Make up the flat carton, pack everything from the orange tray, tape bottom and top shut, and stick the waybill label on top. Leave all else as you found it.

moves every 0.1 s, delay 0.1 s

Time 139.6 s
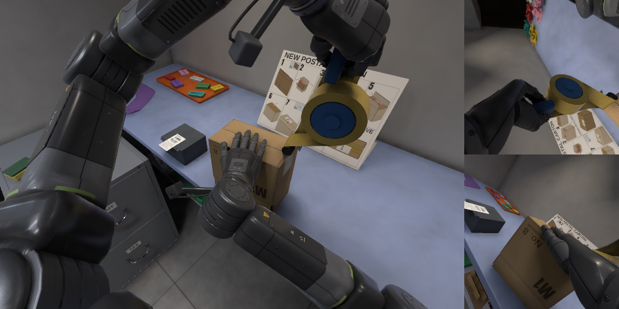C543 R503606345510588546518453586030t555604574i527644596m504654602r482645597l459625583e558602263 L543537338526569568414485548016t514469624i521438625m504438626r488448620l473444608e452540341 E535540

Rt495501501m499491509 Le522524504
Rr501495505 Le523524503
Le524525502
L501500500e522524501
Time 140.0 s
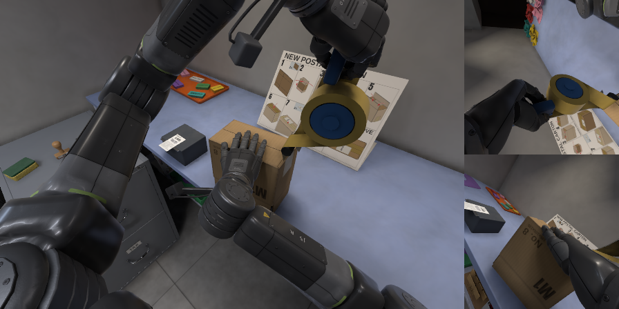C543 R503606345510588547518452586029t554604574i526643597m504653602r482645597l459625583e558603263 L543537338526569568414485548016t514469624i522438625m504438626r488448620l473444608e461550342 E535540

Rr501495506 L501500499501499499500e514517500
Rr501494506 L500502498501498499500
Ri500492508r501495506 L499502497501497499500
Rt496501500 L499503498501498499500t507459479r501503499
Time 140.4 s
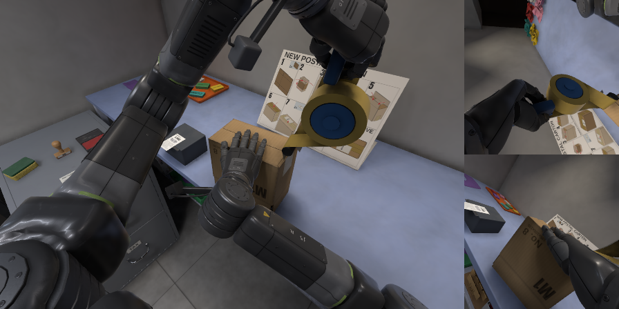C543 R503606345510588547518452586029t554604574i526643597m504653602r482645597l459625583e558602263 L543538338526568569413485547016t514469624i522438625m504438626r488448620l473444608e465555342 E535540

L500507498501499499500
L500510499
Rr501495505 L499510501
Rt497501501 L497508502
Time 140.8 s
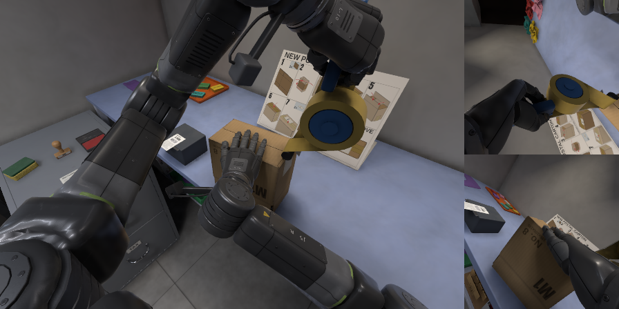C543 R503606345510588547518452586029t553605574i527643597m504653602r483645598l459625583e558602263 L542542338525567570412486545016t514469624i522438625m504438626r488448621l473444608e463557342 E535540

R504507499e501496502 L495505503
R504503500t496501501r500495505e503491506 L494506505
R504497500t498500501i499493508e506485509 L494506507
R503492498t502499500i499493508m498493507e507482511 L493506508t508460480r500502499
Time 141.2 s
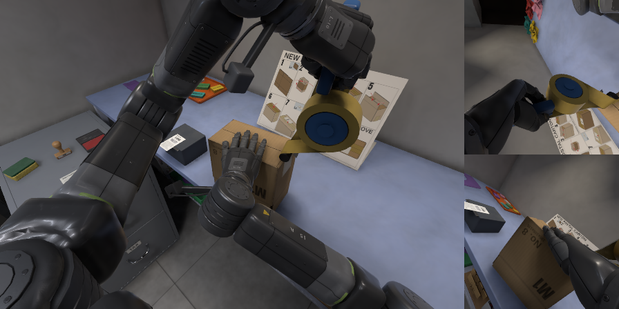C543 R503605345510589545518454587026t550605575i528641599m505652604r483643599l459625583e560599265 L541542339526566570412487545015t514469624i521438625m504438626r488448621l473444608e460559343 E535540

R498487490t504499500i498495505e507477512 L492507509
R491484479t505499499i498498503r499501499e506474513 L489507510
R483486465i499501499m500501500r500504496e504473513 L487508510t507458477i499525489m501513494r500499500
R480491456500502502500i500504496m501506494r500504496e501474512 L484509512
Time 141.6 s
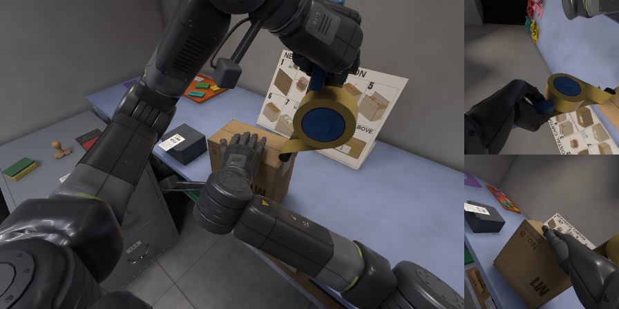C543 R500600339509590542519457588022t555604574i526637604m503646610r482641601l459625583e562589270 L537541341527566570412488545015t515469624i520437625m503439625r488448621l473444608e456559342 E535540

R485495459502505507500i501506493m501507493r500503497e501483508 L482509514
R495497470504508513500e502494502 L481509515r501503499
R505500481506511518500e505508496 L481509515
R512501488508514521500m500500499e506519490 L481510516
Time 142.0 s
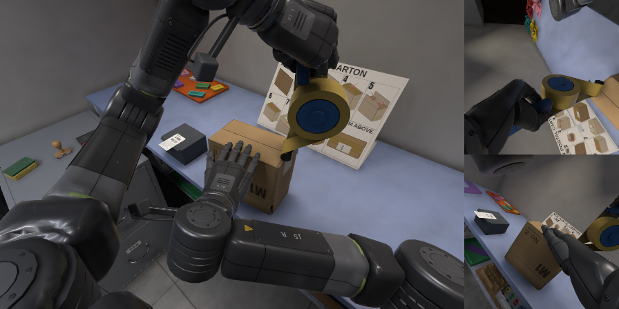C543 R495598324502589546531456584029t556604574i527643597m504653602r482645597l459625583e564586271 L530541346527566570412488545015t517467624i515435625m503439625r488447621l473444608e449561342 E535540

R516502493509516524500m500500499e506525487 L480510517r500500499
R518501497510517526500m500500499 L479510518
R520502500510517527500 L477509518r500501500
R520502502511516527500 L477508518
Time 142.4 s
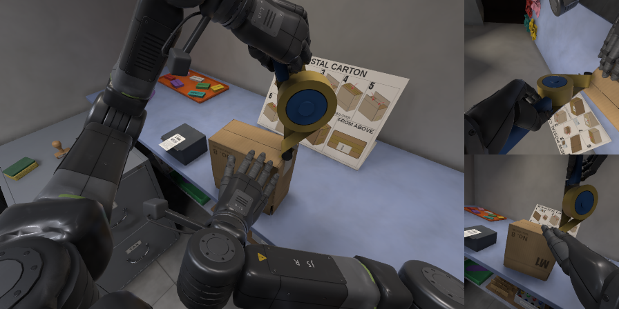C543 R500598322485579559563462568029t556604574i527643597m504653602r482645597l459625583e566597265 L521541352527566570412488545013t523467624i515435625m503442624r488448620l473444608e440563340 E535540

R520501505512515527500e507525480 L477506517t496460478m501508496r500502499
R520501508513514527500e508522480 L477504516t493461479i505529489r500499500
R521501512514511527500e511519481 L477502515t490464480i505531488m501506497
R521501516515509527500e517511485 L477500515500500501500i505533487r500499500
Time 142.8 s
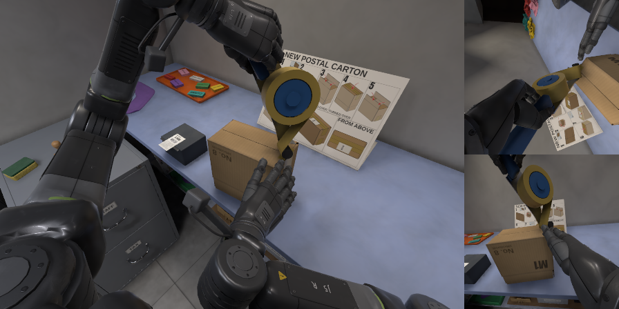C543 R508598325472559576586481547029t556604574i527643597m504653602r482645597l459625583e570607256 L512543359527567570412488545010t529463622i515432626m504444624r488449620l473444608e431565337 E535540

R522499524516506527500e520507486 L478493514498500499500t488465481i503532488r500501500
R522498531518503527500e520504487 L479485513496500495500i502533486m501509495r500502499
R520499533518501526500 L477484515494500490500
R517499532516500522500 L472490517491500486500t498460479i498528488r501509496
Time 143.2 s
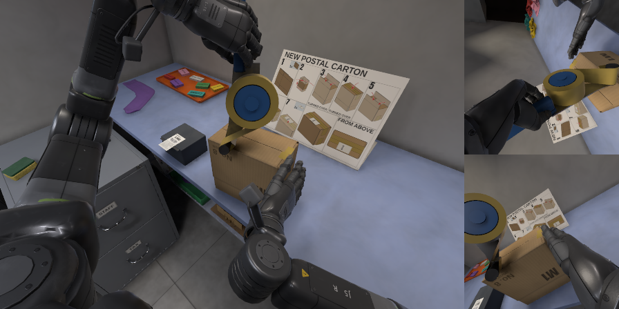C543 R516597336461527588592505539029t556604574i527643597m504653602r482645597l459625583e577609250 L503540365530568567411494546015t519467624i520435626m504439625r487443622l473444609e425565334 E535540

R508499527511500514500e499501499 L465499521488500482500
R499499520505500506500e499490510 L460506524486500478500
R496498510e499489511 L457510527485499477500t499458477m500511495r502508497e476527479
R498498503 L457512528484499477500
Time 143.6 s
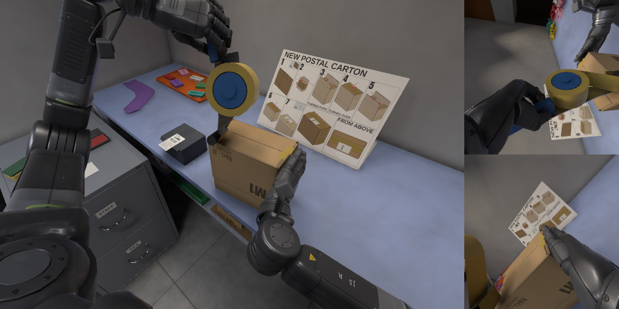C543 R518596347458508590590515541029t556604574i527643597m504653602r482645597l459625583e578608251 L487542375551568553415529543015t519469625i524437626m505440625r487443622l473444609e413573326 E535540

R501499499 L459513527484500476500
L460514526484500476500t501457477l501501500
L460517526484500477500
L460520526483500477500
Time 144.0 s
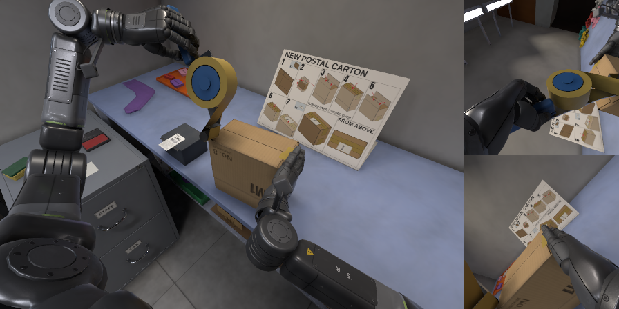C543 R518596347458509590590515540029t556604574i527643597m504653602r482645597l459625583e578608252 L471548387572558539430564533015t518469625i524438626m505440625r488443622l473443609e414584323 E535540

L463525524483501476500t503457477m500510496r501509496l502502499
L466529522484501476500
L470537520484501477500
L474544518483500477500t504456476i495526488l502500500
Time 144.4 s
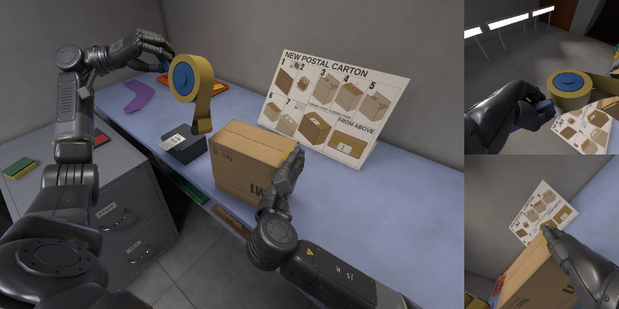C543 R518596347458509590590515540029t556604574i527643597m504653602r482645597l459625583e578608251 L456559396588539527456588516015t518470625i525439626m504440625r488443622l474443609e419591322 E535540

L478550515483500477500
L481550513485501478500
L489533507490501486500
L498511501496501494500t505456476i497524489
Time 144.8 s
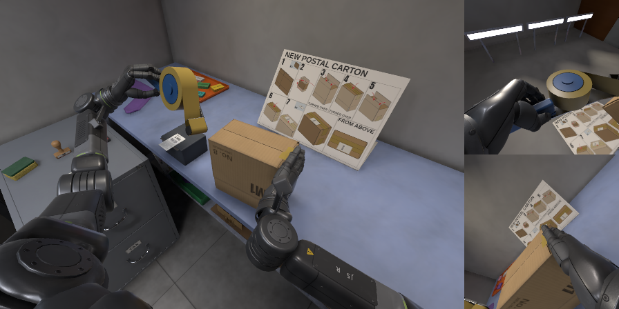C543 R518596347458509590590515540029t556604574i527643597m504653602r482645597l459625583e578608251 L448578402596518522482598497015t518470625i523439626m504440625r488443621l475442609e424594323 E535540

hold
hold
Lt507456476i496525488m500509496l500500499
L501498499
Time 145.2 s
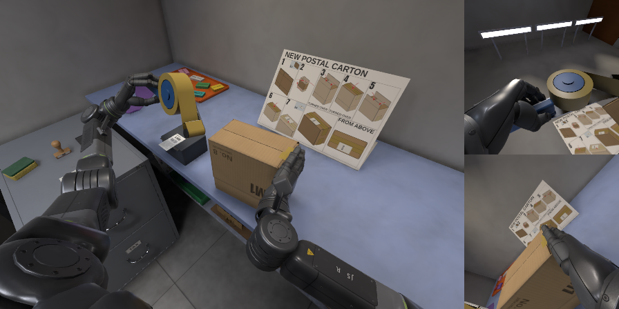C543 R518596347458509590590515540029t556604574i527643597m504653602r482645597l459625583e578608252 L449578402596518521483598497015t518470625i524439626m504440625r488443621l475442609e424594323 E535540

L500498499499500499500i497524489r501509496
R501498499 Lt507456476i500523490l498498501
L501497497
Li496526488m501508497r500507497
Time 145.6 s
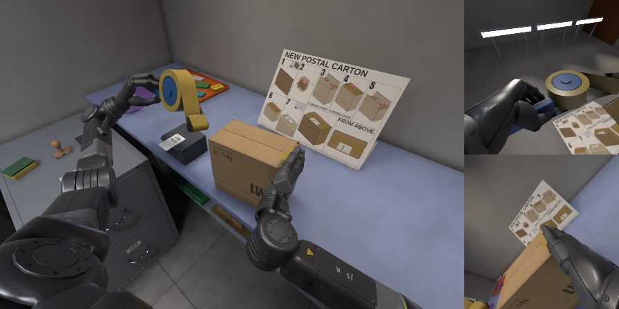C543 R519596347458509590590515540029t556604574i527643597m504653602r482645597l459625583e578608251 L449578402596517521483598497015t521470625i526439626m504441625r489443621l473441609e424594323 E535540

Li494527487l499501500
Li496526488
Li500524490
R501500498 L502487497502500502500
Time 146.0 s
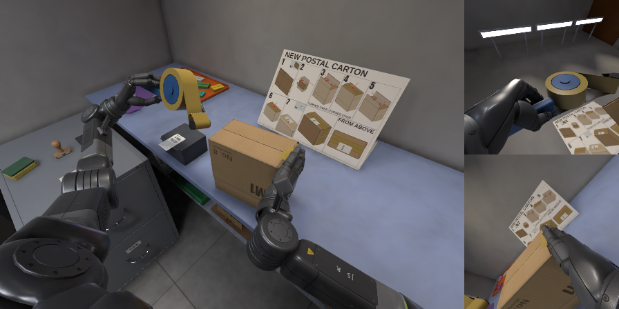C543 R519596347458509590590515540029t556604574i527643597m504653602r482645597l459625583e578608251 L449578402596517521483598497014t522469624i519438626m504441625r488446620l472442609e424594323 E535540

R501502497 L506467494508501507500l501502500
R502503496 L509450491513501511500i498526488
R502503495501500501500e497506495 L511444490515501513500
R502503496e495509493 L512446489514501513500
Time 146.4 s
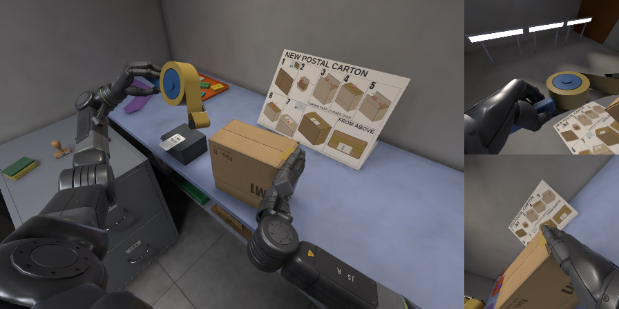C543 R519597346458508590590515541029t556604574i527643597m504653602r482645597l459625583e578609250 L452563400593527523469594512014t522469624i520438626m504441625r488445620l473443609e422590325 E535540

R502504496e494511493 L514448488514500513500i500525489r501507497l500501500
R502504497e494510493 L517452486513500513500
R501503497e493509493 L521456484513501513500i502523491
R501503498e493508494 L525459481512501513500t501459477i504521492m501508496r500504498
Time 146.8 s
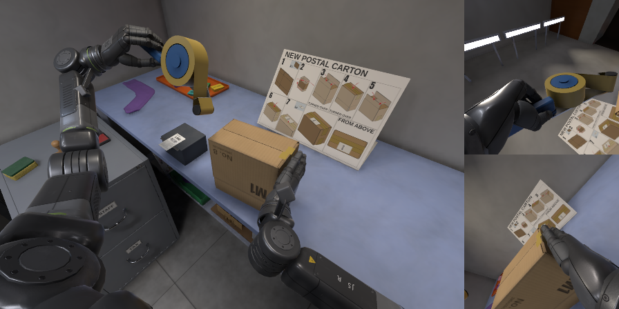C543 R520599345458508590590516541029t556604574i527643597m504653602r482645597l459625583e576613247 L457546396588539529454584528012t524467624i515437626m504441625r489447619l473444609e421581328 E535540

R500504498e492509494 L529463478512501513500t499460478i504523491
R500504498e493507495 L532466476511500513500i503525490
R500503498e496504497 L535468474511500514500
R500503498 L537470472510500514500t498460478i499528487r501506497
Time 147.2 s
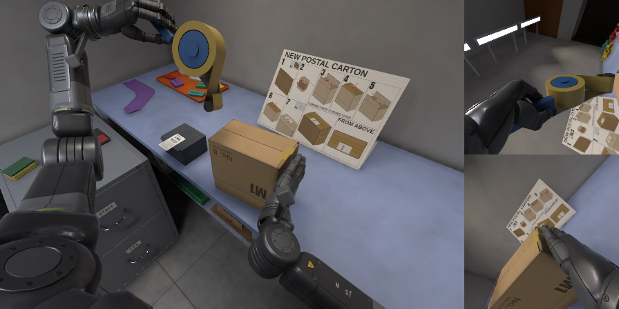C543 R520601345458508590590516541029t556604574i527643597m504653602r482645597l459625583e574616245 L471532387577552537436564543014t525467624i523436627m505440625r488444621l473444609e421575330 E535540

R500503499 L539471472510500514500i497529486r501508496
R500503499 L539472472510500513500
R500504499 L540473471510500514500t498460478i500527488r501506497
L540478471505502515500i502525490r501504499
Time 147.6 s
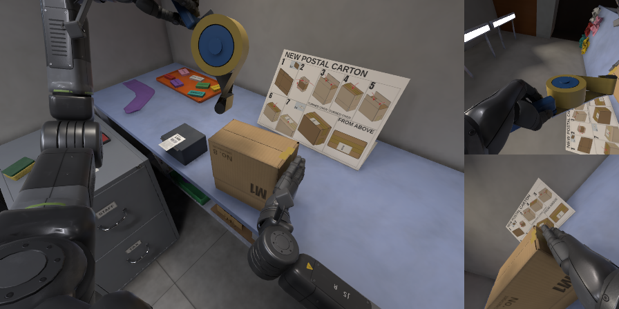C543 R519603345458508590590516540029t556604574i527643597m504653602r482645597l459625583e574616244 L484523378567560544426545550012t525466623i517437626m504441624r488447619l473444609e425566334 E535540

L540486472499503517500
R500499499 L540492474494504518500
L540495475491504519500t496462479i505524491m501509496
L540495475491504519500e532467507
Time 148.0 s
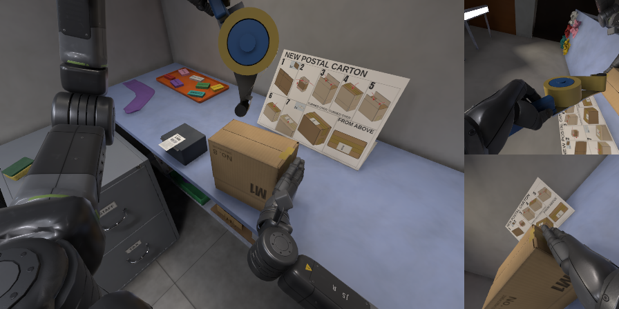C543 R519604346458508590590516540029t556604574i527643597m504653602r482645597l459625583e574616244 L499519368551576541419526553011t526465623i515436626m504441624r489448619l473444609e437553339 E535540

L540495474492503520500t494462479i503526489e528462503
L539495473492503520500i500529487e527461500
Re499499500 L539495473491503520500i502528488e530461497
L531497479493503515500t494462479i504526489e525469496
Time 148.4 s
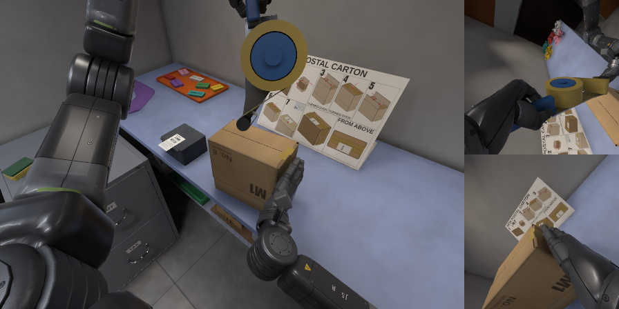C543 R519604346458508590590516541029t556604574i527643597m504653602r482645597l459625583e573617244 L514519357528591529417508555012t526465623i517436626m504441624r489448619l473444609e449538340 E535540

L517498488496501508500
Lt493463479i503528488
Lt493461479i496531486r500503499
Li498529487
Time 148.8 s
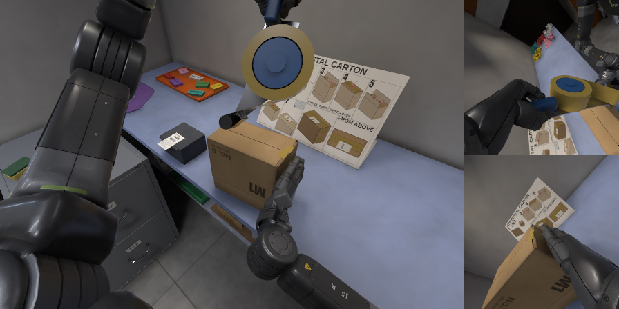C543 R519603345458508590590516540029t556604574i527643597m504653602r482645597l459625583e573616244 L519518353518595525417501556013t523466623i516436626m504439625r489447620l473444609e452533338 E535540

Li503526490m501512495r500504498
L501497498i502527489
R502499498
R502499497 Lt494463480i505525490r501504498
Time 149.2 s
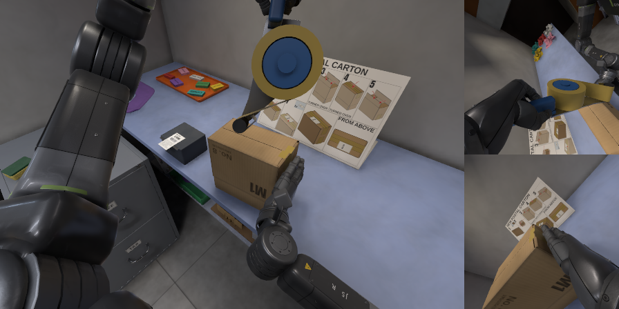C543 R519603345458508590590516540029t556604574i527643597m504653602r482645597l459625583e573616244 L520518353518595525417501556012t523465623i515436626m504439625r488447620l473444609e453533338 E535540

hold
Li503527489
Lt494462479i500529487m500512495
hold
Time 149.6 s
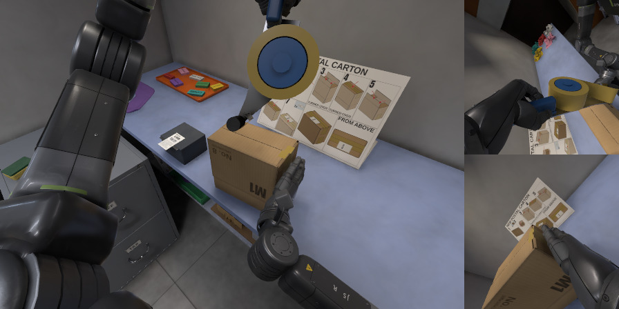C543 R519603345458508590590516540029t556604574i527643597m504653602r482645597l459625583e573617244 L519518353518595525417501556014t523467624i522436626m505439625r489447620l473444609e453533338 E535540

Lt493462481i498527488m500510496r500504499
Lt492469486i498523491m500508497r500502499l500499500
Lt491474490i500518494m500507498
Lt491478491i502515495
